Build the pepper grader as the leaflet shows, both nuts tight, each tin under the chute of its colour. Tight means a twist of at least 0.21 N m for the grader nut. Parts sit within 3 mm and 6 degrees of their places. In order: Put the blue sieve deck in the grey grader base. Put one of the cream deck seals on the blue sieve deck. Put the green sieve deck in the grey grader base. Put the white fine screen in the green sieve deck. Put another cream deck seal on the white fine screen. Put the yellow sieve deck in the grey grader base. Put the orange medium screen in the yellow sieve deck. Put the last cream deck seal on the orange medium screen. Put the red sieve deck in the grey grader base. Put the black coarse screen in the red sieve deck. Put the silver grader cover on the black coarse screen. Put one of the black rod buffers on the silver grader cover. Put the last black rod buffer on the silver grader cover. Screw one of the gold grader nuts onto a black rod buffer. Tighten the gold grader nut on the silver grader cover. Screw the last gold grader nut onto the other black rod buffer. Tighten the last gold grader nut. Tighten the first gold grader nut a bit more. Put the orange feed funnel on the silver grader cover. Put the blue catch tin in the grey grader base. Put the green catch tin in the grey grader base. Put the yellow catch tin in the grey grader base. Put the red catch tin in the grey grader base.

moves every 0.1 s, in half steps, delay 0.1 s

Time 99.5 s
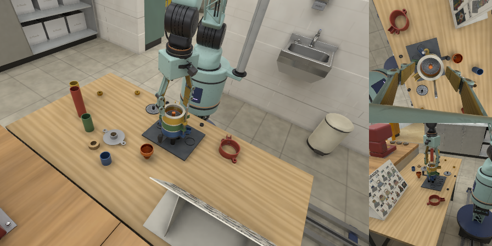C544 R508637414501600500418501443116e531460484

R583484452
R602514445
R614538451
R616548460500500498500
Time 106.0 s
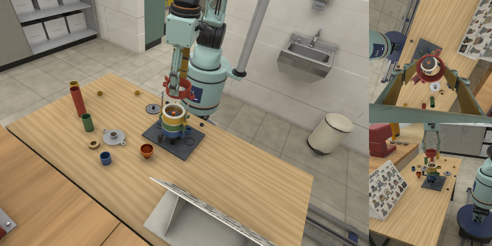C544 R507610413500600499475499403094e537453502

R495516505502498501500
R499510502
hold
hold
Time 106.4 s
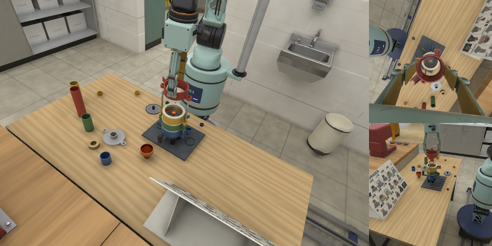C544 R506613415500600500475500403094e536454501

R500500500
hold
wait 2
R500508500
R500518500
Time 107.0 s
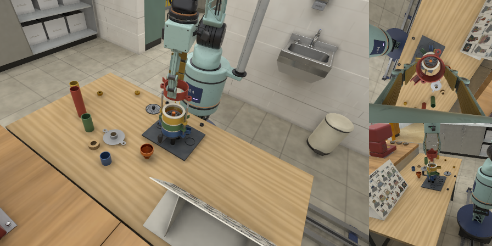C544 R506614415500600500475500403094e536454500

R500522498
R500518500
R500518500498500500500
R500520500
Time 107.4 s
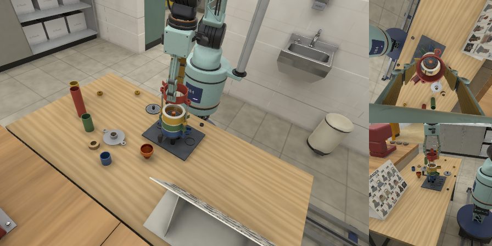C544 R506618414500600500475500403094e535455497

R500532500
R500544500
R500554500
R500554500
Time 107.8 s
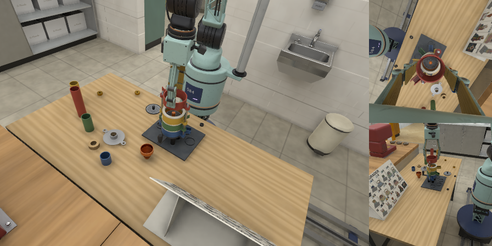C544 R506627414500600500475500403094e533457491

R500546500
R500528500
R500514500
R500508500
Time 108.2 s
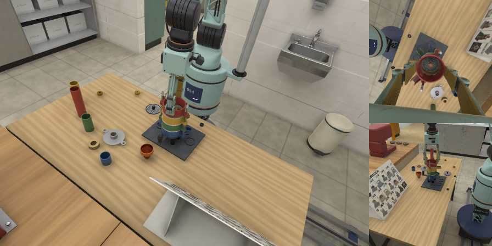C544 R506635414500600500475500403094e531459485

hold
hold
R500500500
hold
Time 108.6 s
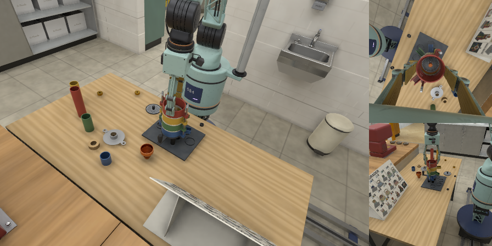C544 R506636414500600500475500403094e531459485

hold
R500500500500500500514
R500500500500500500513
hold
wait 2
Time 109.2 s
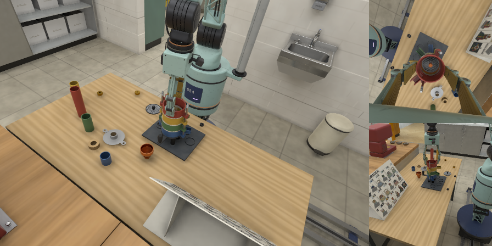C544 R506636414500600500475500403107e531459485

hold
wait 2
R500490500
R500476500
R500456502
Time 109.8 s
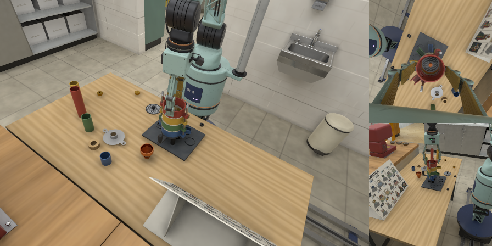C544 R506633414500600500475500403107e531459487

R500446500
R500454500
R500470498
R500486498
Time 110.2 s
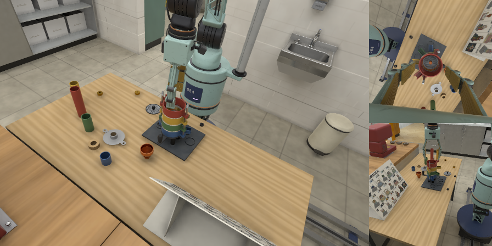C544 R506624414499600499475499403107e534456494

hold
R500500500
hold
hold
B500497500
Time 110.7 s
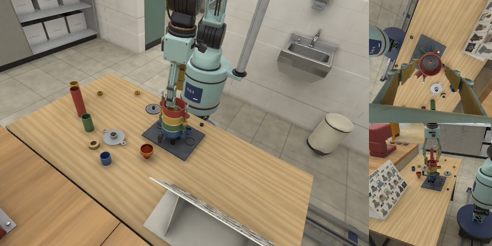C544 R506623414500600500475500403107e534456494

B500491500
B500484500
B501478500
B501472500
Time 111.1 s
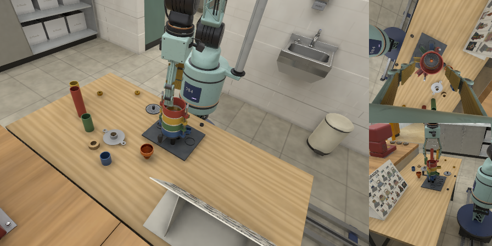C544 R502623417499600500475500403107e529456497

B500466500
B500460500
B500455500
B500451500
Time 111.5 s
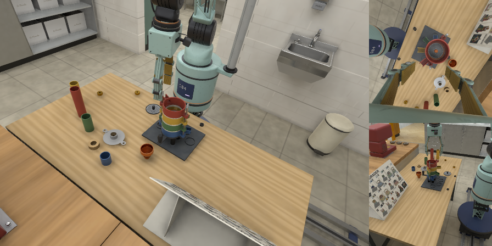C544 R489623425499600500475500403107e515456506

B500446500
B500442500
B500439500
B501436500
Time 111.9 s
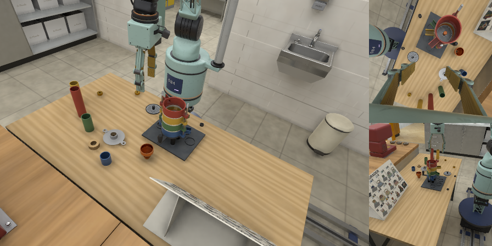C544 R469623438499600500475500403107e494456519

B501434500
B500432500
B500431500
B500430500
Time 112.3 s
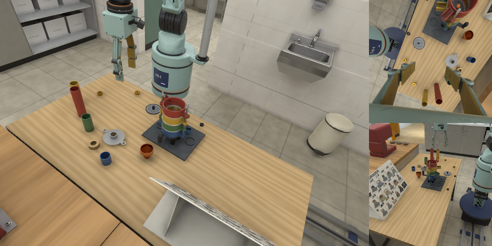C544 R445623453500600500475500403107e469456535

B500430500
B500431500
B500433500
B501435500
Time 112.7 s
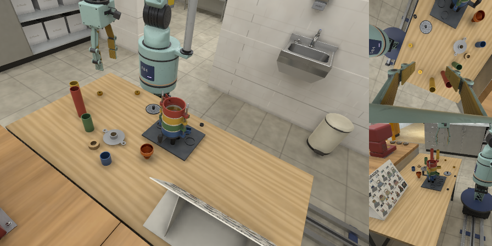C544 R419623469500600500475500403107e444456551

B501437500
B500439499
B500443499
B500448500
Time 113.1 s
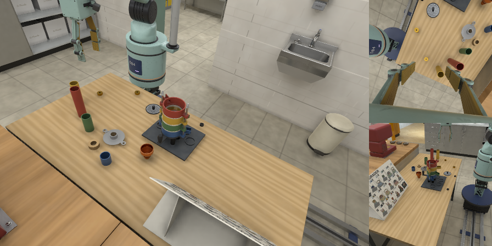C544 R396623483500600500475500403107e422456564

B500452500
B500457500
B500462500
B501468500
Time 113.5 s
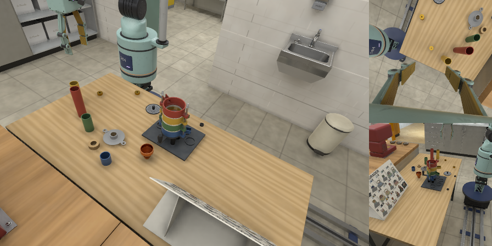C544 R379623494500600500475500403107e406456575

B501474500
B500480500
B499486500
hold
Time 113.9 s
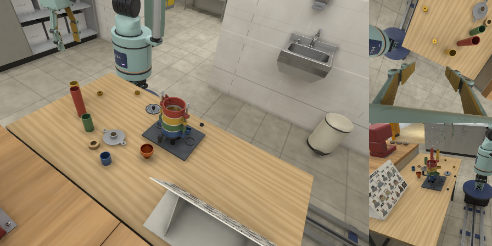C544 R370623499500600500475500403107e398456580

hold
hold
hold
hold
